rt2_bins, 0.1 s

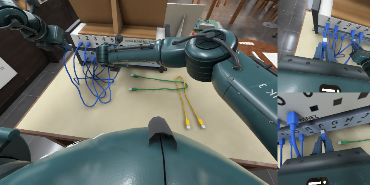R 576 168 74, 71 0 -71, 1 -100 1, 13. L 506 369 190, 60 1 -80, 1 -100 0, 13. Base. Head 8 52. Camera 104 11 463, 61 9 -79, 14 -99 0

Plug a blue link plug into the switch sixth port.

0 131 128 128 128 128 128 255 128 128 128 128 128 128 255 128 128 128 128 128
